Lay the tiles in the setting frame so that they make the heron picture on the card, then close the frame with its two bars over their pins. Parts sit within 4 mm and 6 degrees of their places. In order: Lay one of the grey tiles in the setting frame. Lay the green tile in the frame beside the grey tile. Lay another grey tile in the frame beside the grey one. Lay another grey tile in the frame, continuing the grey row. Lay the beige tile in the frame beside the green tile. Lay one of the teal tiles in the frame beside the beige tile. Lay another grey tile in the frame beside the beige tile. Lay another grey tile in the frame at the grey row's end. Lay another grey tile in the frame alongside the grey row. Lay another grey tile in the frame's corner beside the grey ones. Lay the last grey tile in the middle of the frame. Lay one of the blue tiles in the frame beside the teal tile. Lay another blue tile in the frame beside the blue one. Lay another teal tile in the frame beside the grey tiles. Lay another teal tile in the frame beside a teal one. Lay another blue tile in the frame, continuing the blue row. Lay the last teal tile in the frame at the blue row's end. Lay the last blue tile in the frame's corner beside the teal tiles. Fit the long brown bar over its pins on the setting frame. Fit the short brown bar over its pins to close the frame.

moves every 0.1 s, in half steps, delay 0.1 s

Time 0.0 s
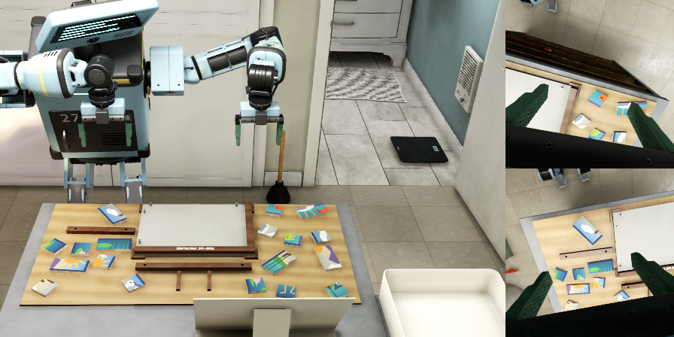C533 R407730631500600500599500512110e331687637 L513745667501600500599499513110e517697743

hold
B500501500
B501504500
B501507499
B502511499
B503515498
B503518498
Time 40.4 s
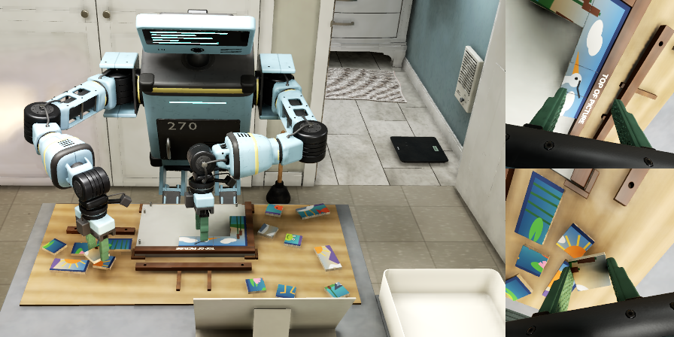C533 R414778574500600499568499427047e365717633 L482778594502598480536480409063e553723636

R575500545502520500500e525490490 L609496455503436512500e563506524
R575500543502522498500e529488488 L613500455501434510500e559506526
R575500543500522498500 L613500453501434508500e551504525
R575502543500520500500 L613502453501436508500e543504523
R575500543500520500500 L611502453501436510500e537504520
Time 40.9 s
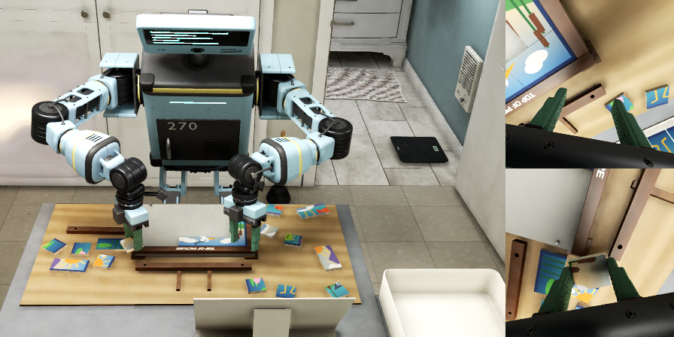C533 R437778587500600499551499414047e373715629 L515777581503599484587489452063e568724643

R575504543500520500500 L613506455501434508500e529506518
R575504543500520500500 L613506453499434508500e521504513
R575506543500520500500 L611508453500436506500
R575510545500520498500 L611512455500436506500
R575508543500520498500 L605510456500438506500
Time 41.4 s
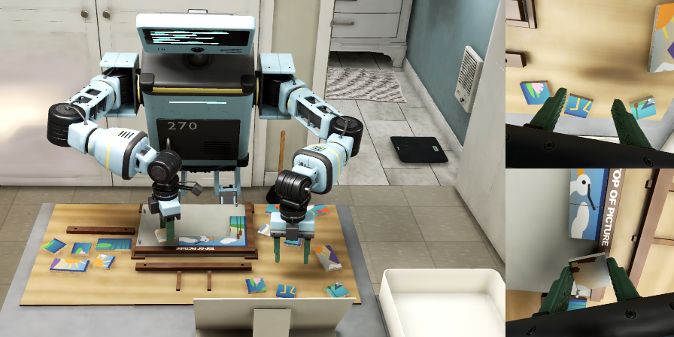C533 R458779599500600499533499406047e387715626 L546779568504599488599497512063e573726646

R575508543500520500500 L597510460500444504500
R577508545500520500500 L578510467500456502500
R575508543500520500500 L560510476498466502500
R570508540500518498500 L539508484498478500500
R564506538500516498500 L523504489500486500500
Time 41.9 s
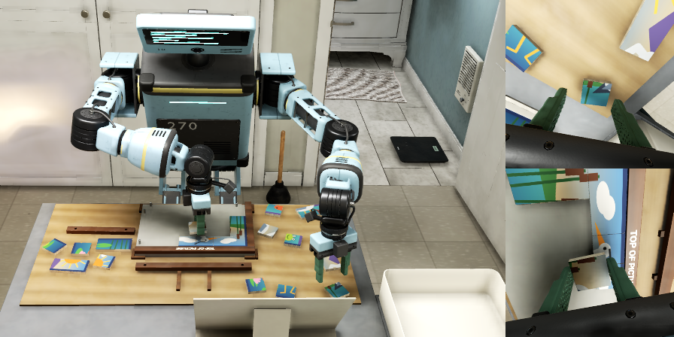C533 R479782610500600499515499401047e404716625 L566782561505599490587500549063e568727643

R552506531500514500500 L508500495
R541506523500512500500
R527504516
R515502509500504500500
hold
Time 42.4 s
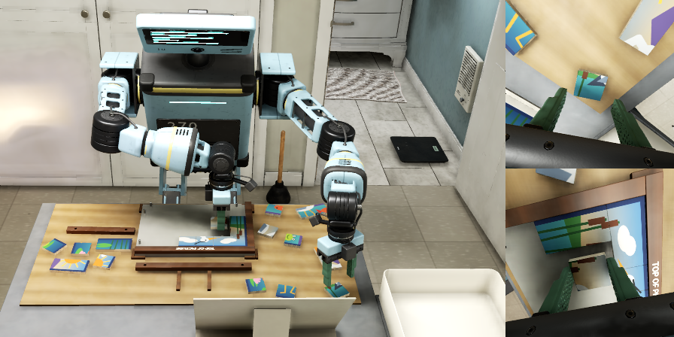C533 R488783616500600499507499400047e413717625 L567782560505599490586500552063e567727642

hold
hold
R498512500 L498516500
R498522502 L498534500498498500500
R502524500502500500500 L498542500
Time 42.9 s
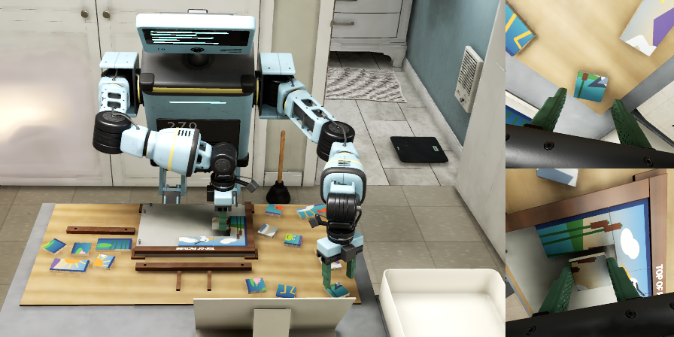C533 R488786617500600499506499400047e413718625 L567787560506599490585501552063e567729642

R506520498 L500538500
R506514500 L500528500e496506498
R504506502500500500510 L500518502500500500480
R502502500500500500505 L498508500500500500500
hold
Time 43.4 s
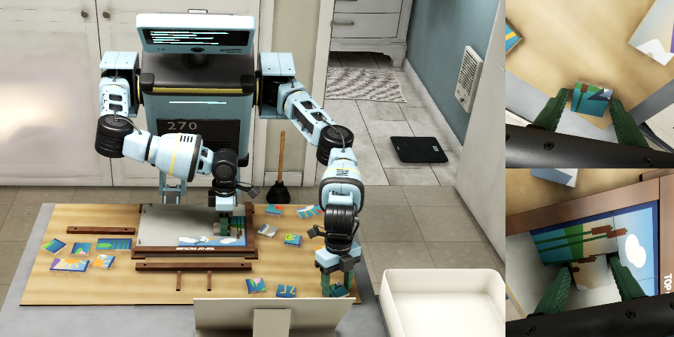C533 R490789616500600500506500400052e415720625 L567792560506599490585501553047e566732642

R500500500 L500500500
R500498500498500500500 L500498500
R500496500488500499500 L500488500
R500492498480500499500 L500474500
R500490496478498499500e500470502 L498462504500504500500
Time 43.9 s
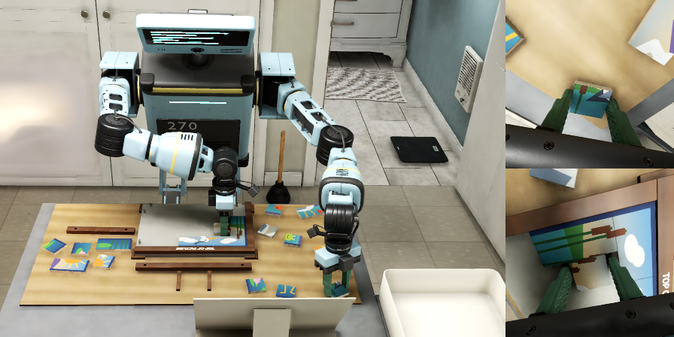C533 R490788616500600490506490401052e414718625 L566789560506599490585500552047e566730642

R500492494482500499500 L492456507502510498500
R503496488490500499500 L483458515504522498500
R505500482 L471466520504536498500
R505502480 L460474530506550496500
R503500484 L451482539508560497500
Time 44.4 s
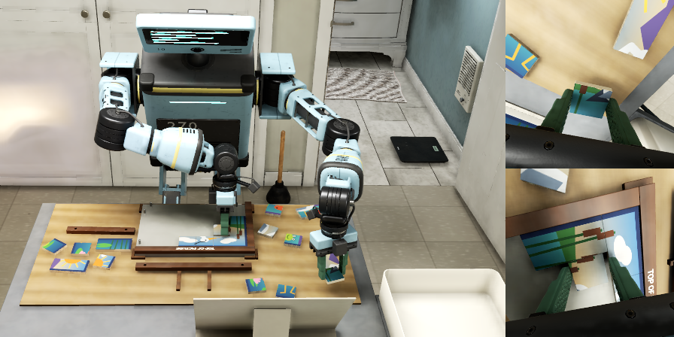C533 R490787613501599484506484402052e415716626 L560780565505599491596497527047e572726645

R502500492 L447490543508566497500e523490513
L443496545510570497500
R498496504 L441500544510572497500
R495492510 L441500544508572499500
R490478507500498500500 L443502547508572499500
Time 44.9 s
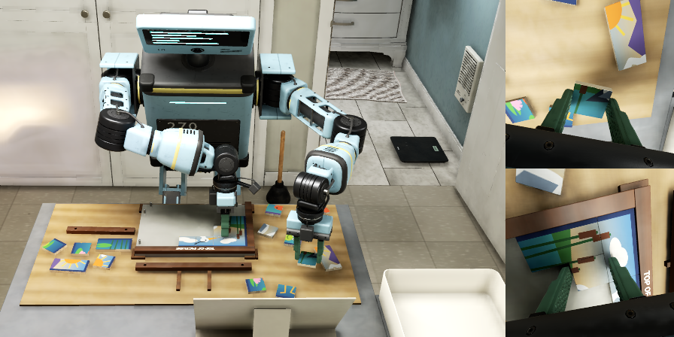C533 R490787613501599484506484402052e415715626 L545778577504600495592494462047e577725648

R482464499500492502511 L443500547508572499500e504496502
R460464492502482502500 L443500547508572501500e500494500
R437470486504472504500 L443500545508572501500e498498500
R411478478506462506500 L441500544508572501500e494500496
R393486475505452508500 L441502546508572501500e492502494
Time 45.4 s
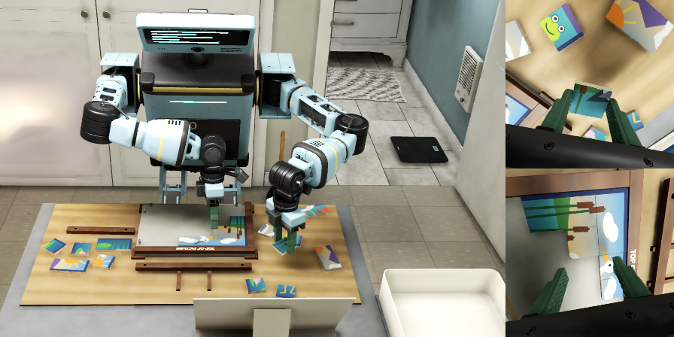C533 R476778610501599486527486405063e401710625 L529778589503600500546498411047e577725648

R384490469506446506500 L441500544506572502500e492502494
R380494462508444506500 L443500545506572502500e489502491
R380502456508444506500 L443504547508570502500e487502491
R383502451508442506500 L443504547508570504500
R385508447508442506500 L443506545506572504500
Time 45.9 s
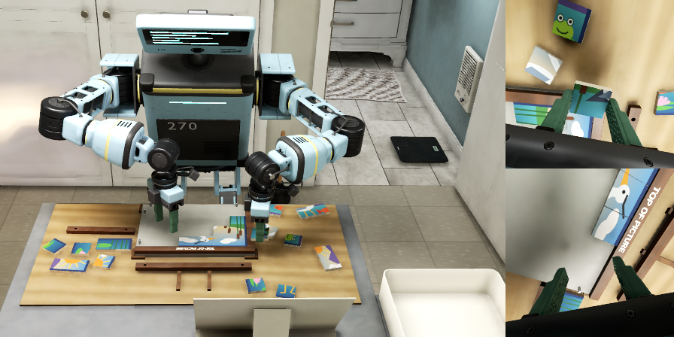C533 R441777598501600493576495435063e372711630 L512779603502600505473505404047e573726646

R387510443508442504500 L445508545506572504500
R395512441506446502500 L443508545506572506500
R405514442506450502500 L443508545506572506500e473504484
R423516451504458502500 L443508547506572506500e471502484
R442514462502468502500 L445508545505570508500e469506484
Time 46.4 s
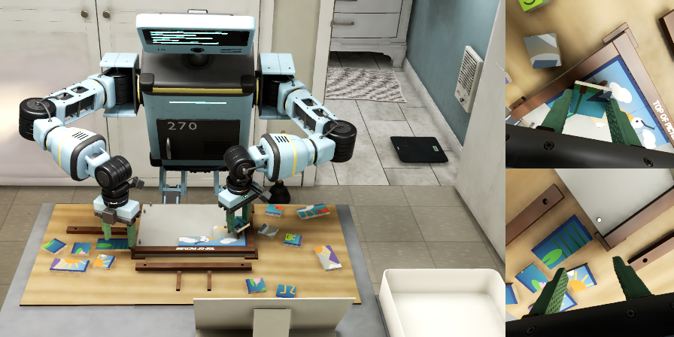C533 R417780584501600499596499472063e360716636 L498781614501600508422506438047e567727642

R463510476502478502500 L447508543505566508500
R479506485502488502500 L451508539503562508500
R492502494 L460506532504550506500
L470506524502538504500
R500500500 L481504517502526504500
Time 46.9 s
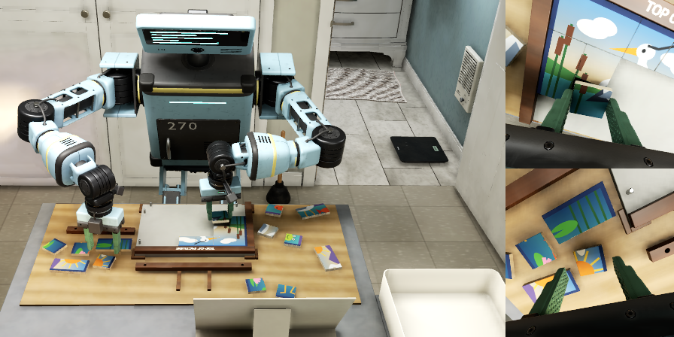C533 R411782581500600500598500482063e359717636 L486783624500599512401502486047e559730639

L489502509502514502500
L494500504500506502500
hold
L500500500500500500500
hold
L500502500
L502512500502500500500
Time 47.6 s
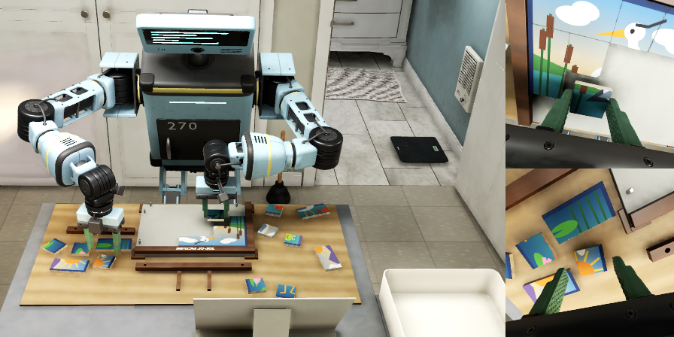C533 R411782580500600500598500482063e359717636 L484783625499599512400500493047e558731639

L502520500
L502522496502500498500
L502520494
L500514496
L500506496500500502510
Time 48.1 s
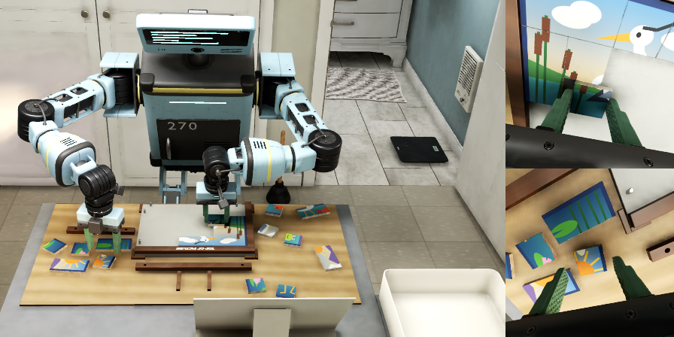C533 R411782580500600500598500482063e359717636 L485788624500599514400501493047e558734639

L500502498500498502505
L500500498498498498500
L500496500491502487500
L502494500485502479500
L504494500483502477500e471472486
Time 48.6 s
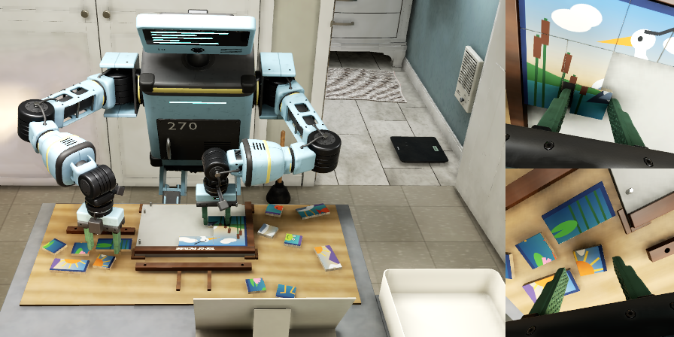C533 R411782580500600500598500482063e359717636 L485788624505599509400506493052e555732637

L508494501487502481500
L514496499493500490500
L518498499
L520500499
L516500497
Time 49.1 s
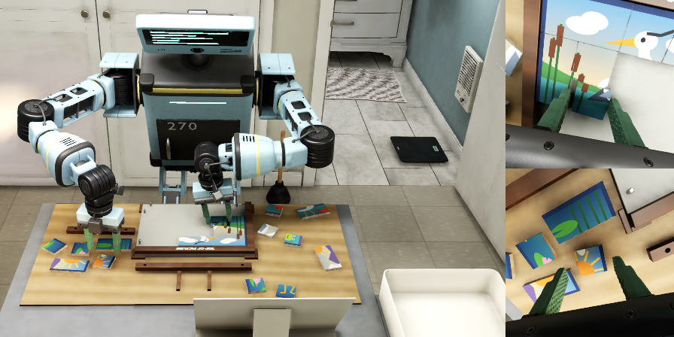C533 R411782580500600500598500482063e359717636 L488787624517599501402517493052e555729637

hold
hold
L498500500
L492496501
L496484500500494500500
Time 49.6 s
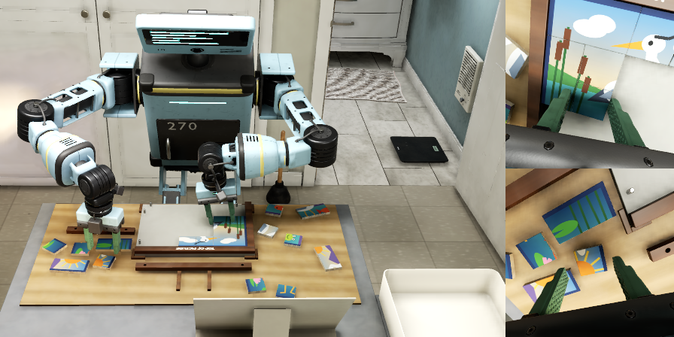C533 R411782580500600500598500482063e359717636 L488787624516599501402517493052e555728637

L510472499498486502511
L532470496496472504500
L552476495494456506500
L571484492492436507500
L585488491491424509500e589494550
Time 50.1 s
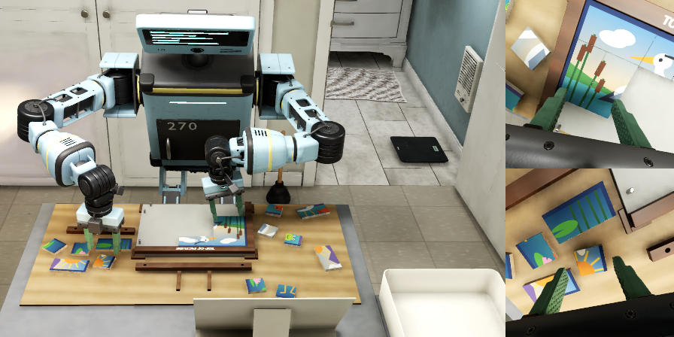C533 R411782580500600500598500482063e359717636 L499780622512599501409511459063e567726642

L591496490491420511500e592498560
L585502489493422512500e582504561
L571508492497434510500
L555510493500450506500
L536510496500468504500
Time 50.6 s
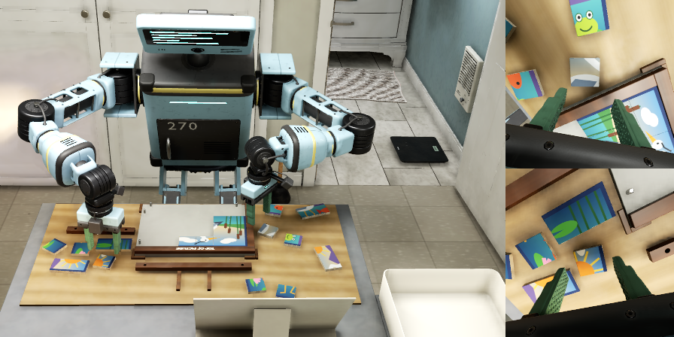C533 R411782581500600500598500482063e359717636 L519781620502600501449502414063e586727657

L520506497500482502500
L510502499500492500500
hold
hold
hold
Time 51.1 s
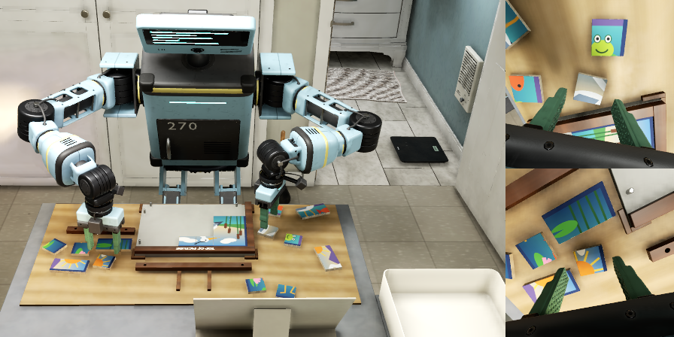C533 R411782580500600500598500482063e359717636 L523782620501600501461501408063e588728659

L498516502
L498534502498502502500
L498540500
L500538500
L500530500
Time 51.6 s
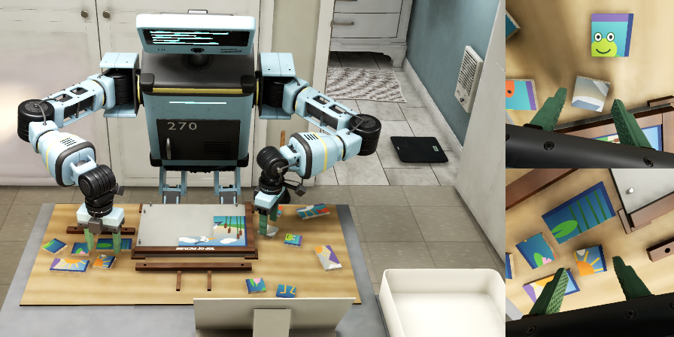C533 R411782580500600500598500482063e359717636 L523791620500600500460500408063e588732659

L500518500500500500480
hold
hold
hold
L500498500
L500488500
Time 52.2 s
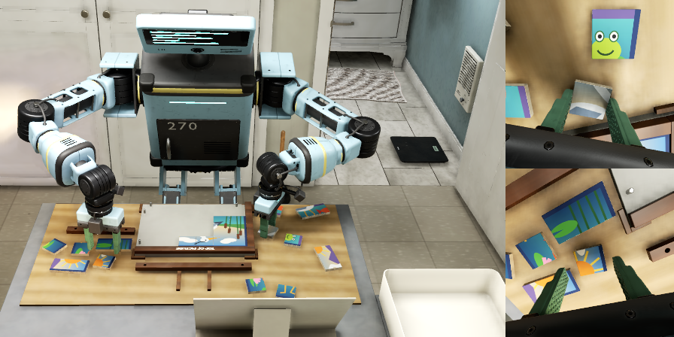C533 R411782580500600500598500482063e359717636 L523792620500600500460500408047e588733660

L498474500
L492464499500504500500e495478492
L480462497500514500500
L454464493500530500500
L427470489500546500500
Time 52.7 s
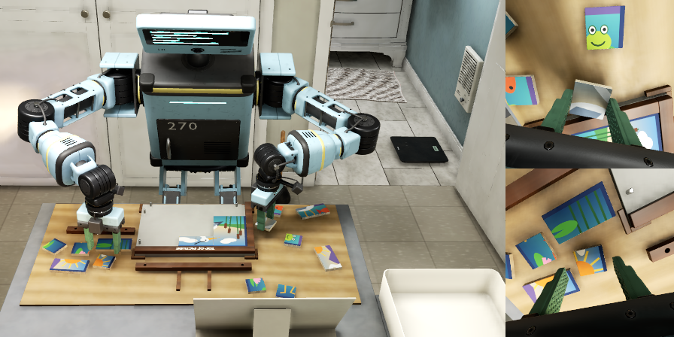C533 R412782581500600500598500482063e359717636 L515782619500600500445500416047e585728656

L399480484500562498500
L379486482500576500500e398490427
L373494482500580500500e392492435
L379504482498578500500e393500447
L397512486498566500500e406504462
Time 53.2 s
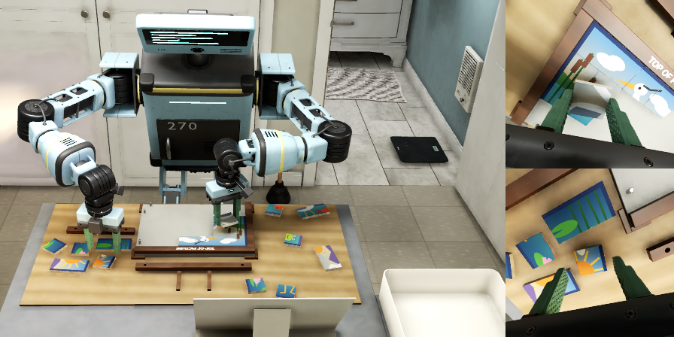C533 R411782580500600500598500482063e359717636 L486780615501600500406501465047e559727638

L421514489500550502500
L450512493500532502500
L472510496500518502500
L488504497500510500500
hold
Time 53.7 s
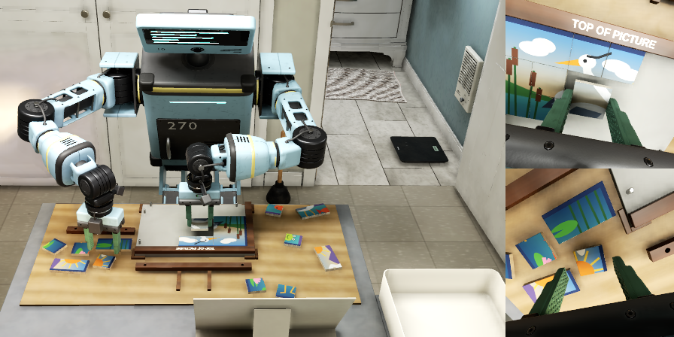C533 R411782580500600500598500482063e359717636 L473783613501600500400501494047e546728635

L500500500
hold
R500502500 L500502500
R500516500498498498500 L500514500498498502500
R500532500 L500524500
R500540500 L502526496
R500536500 L502520494
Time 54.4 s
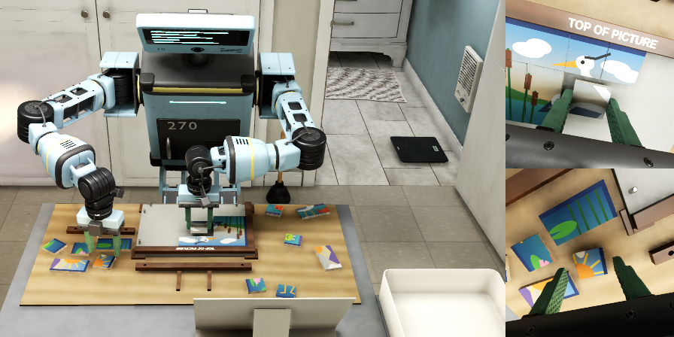C533 R411788580501600499599499483063e359720636 L473787612500600499400500493047e547731635

R500528500 L500512494
R500516500500500500480 L500506496500500500510
R500508500 L500502498500500500505
hold
hold
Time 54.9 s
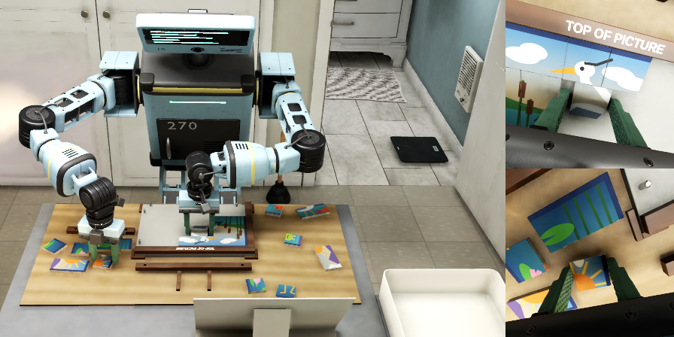C533 R411792580501600499599499483047e359722636 L473789612500600500400500493052e547732635

L500500500500500498500
L500496500501500490500
L502492498501500480500
R500502500 L504490498501500478500
L508494501501500482500
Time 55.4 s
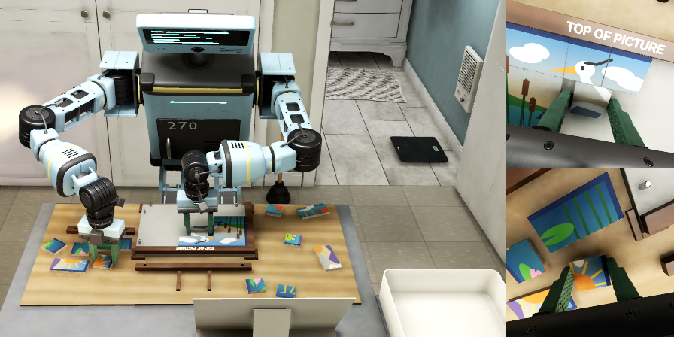C533 R411792580501600499599499483047e359722636 L474788612511599500401511493052e541729633

L514496499501500490500
L518498499
L518500497
L514502497
L508502499
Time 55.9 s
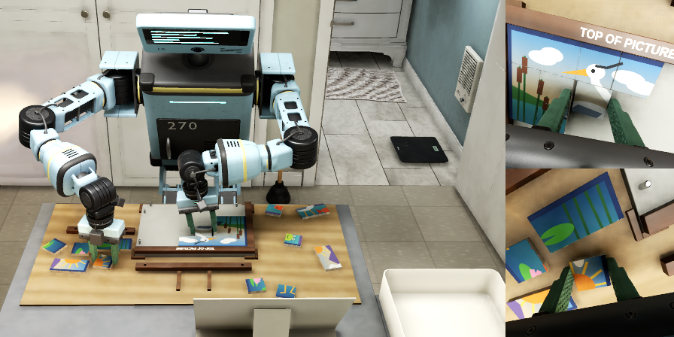C533 R411792580501600499599499483047e359722636 L477787611516599501401516493052e542728634

R500500500 L504500500
R500490500 L496498502
R500476500e498480502 L492494501
R504464502500504500500 L498478500e496482498
R510460505500508500500 L514464497500498500511e512474501
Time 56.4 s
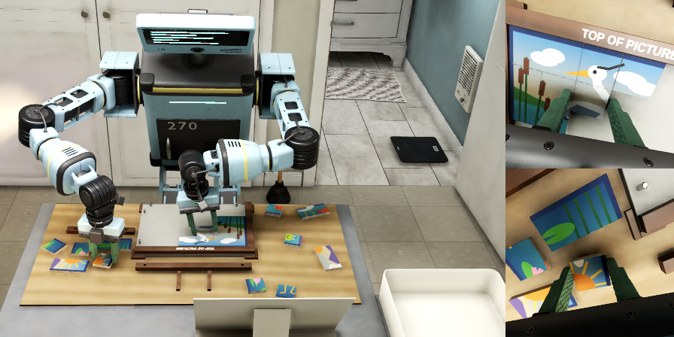C533 R412788580501600499598499482047e359719636 L477786611516599501401516493052e542727633

R519464509500518500500 L541462491500496502500e536476506
R533470516500528500500 L565470486500494504500
R547476523500540500500 L591478480500494504500
R554484527502548500500 L612484477500494506500
R560492532502552500500 L624490476500492506500
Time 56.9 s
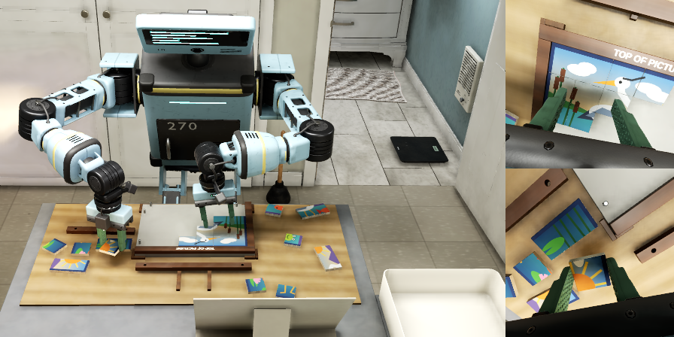C533 R421780586500600500588500453047e362715634 L497777607512599501401512488063e560723639

R562496532500556500500 L630496474500490506500e597498552
R562498532500558500500 L630502472500490506500e589498556
R562500534500558498500 L630502472498492508500e579500557
R564504534500558498500 L630506472498492506500e570504559
R564506532500558500500 L628508472498492506500e559506554
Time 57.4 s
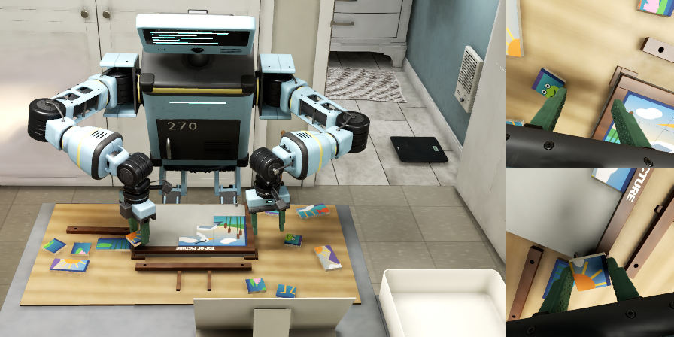C533 R439780595501600499552499414047e371713631 L533777600505600500402505480063e584723654

R558510532502554500500 L622514474500492506500e547508549
R552510527500550500500 L612514475500492506500e536506540
R545508523500540500500 L591514480500494504500
R533510518500530500500 L569516486500496502500
R521504511500522498500 L545508489498496502500
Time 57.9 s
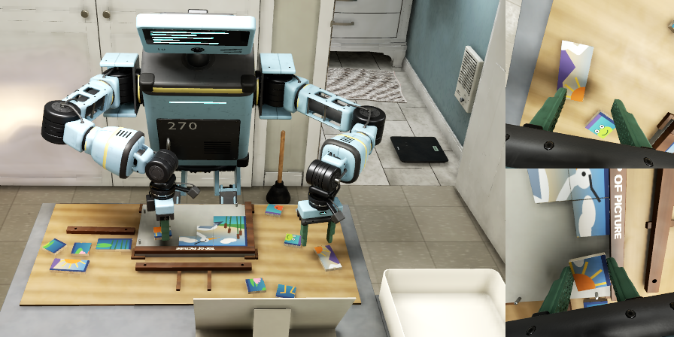C533 R452782602500600500512500401047e381713627 L561781594500600501404500474063e592725664

R514504507500512498500 L526506494
R506502502500506500500 L512504499
hold
hold
hold
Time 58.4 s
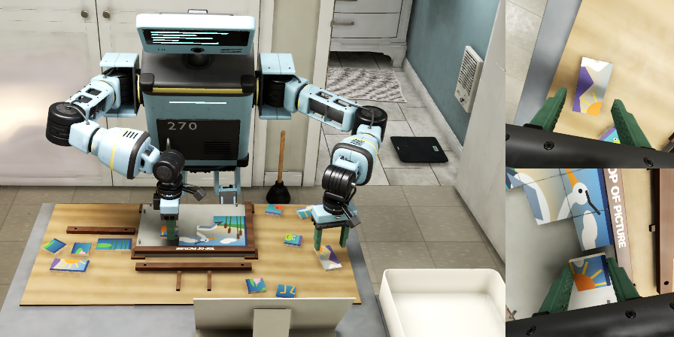C533 R454783603500600500506500400047e382714627 L564782593499600500404499473063e593726665

hold
R498514500 L498516498502498500500
R498526500500500502500 L496532496
R502528500 L498540496
R506520500 L500536498
R504512500 L500528500
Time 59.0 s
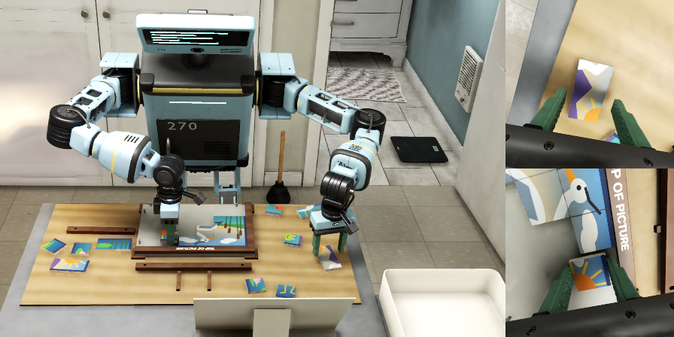C533 R454788602499600500506500400047e383716626 L564789593499600501404500472063e592729663

R502506500500500500510 L500516500500500500480
R500504500500500500505
R500502500
hold
R500498500498500500500 L500498500
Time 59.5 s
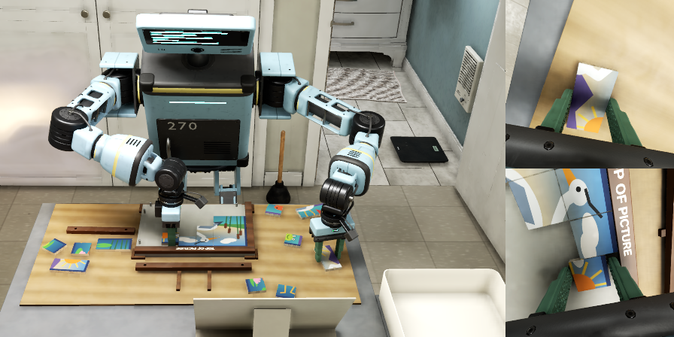C533 R454789602499600500506500400052e384717626 L564792593499600501404500472047e592730663

R500494500486500499500e492482503 L500488500
R500490498472500498500 L498474500
R500490496470500498500 L494460502500498500500
R500492494476500496500 L486456503500494500500e500478498
R501496488486500497500 L472458506500488500500
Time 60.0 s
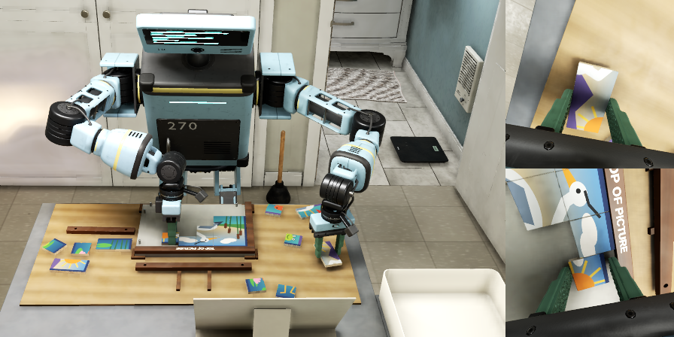C533 R455787602501598479506479402052e381712627 L562784593499600501405499470047e592727663

R501500482496500500500 L453466509500482498500
R501500482 L433474514500476500500
R501500486 L419482517500472500500
R501500492 L411488518500468500500e478494475
L405494518502466500500e472494470
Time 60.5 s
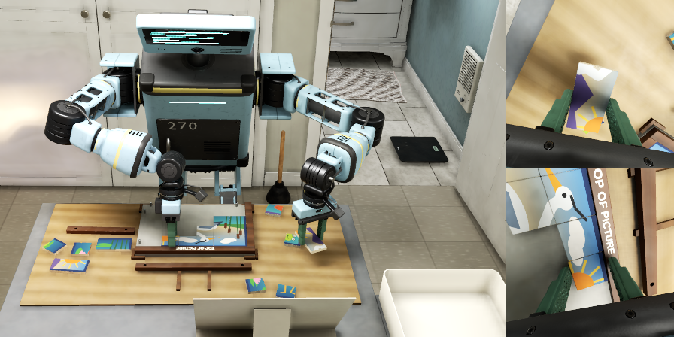C533 R455787598501598478506478403052e382713627 L544778597500600500414500448047e588725659

R500498504 L405498520502464500500e466498466
R497494510 L405502520500464500500e464502466
R492480505500494502500 L405500520500464500500e458502463
R482466497502488502540 L405500520500464500500e454500463
R463462486504478504540 L405500520500466502500e450500463
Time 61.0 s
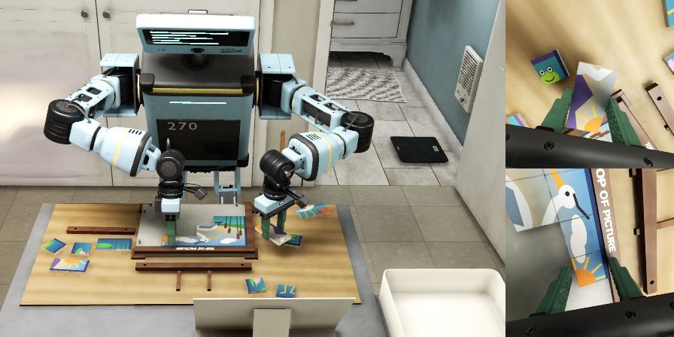C533 R453782599501598478510478403054e380710628 L517778602501600500436501423047e577724649

R441470476505464508540 L405502520500466502500e446502463
R420478467507448510540 L405502520500464500500e438504462
R402484462509438511527 L407504520500464500500e434504464
R394492457509434511500 L409506520500466500500e434504468
R394498457509432511500 L413510519502468500500e436506472
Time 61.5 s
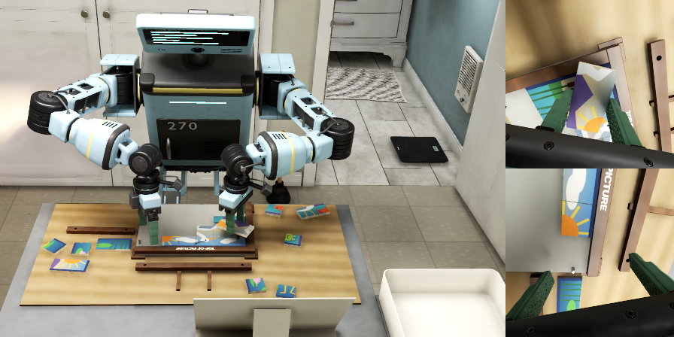C533 R433777591501599485551486415110e364709635 L494779607500600500462501408047e561725639

R394502457509430511500 L415508517500468500500e432504474
R394506457509430509500 L415510519500468500500e431506478
R396510459510430507500 L415508519500468500500e429506482
R398512460510432505500 L417508517500470502500e429506485
R412516464508442504500 L429510516500474502500
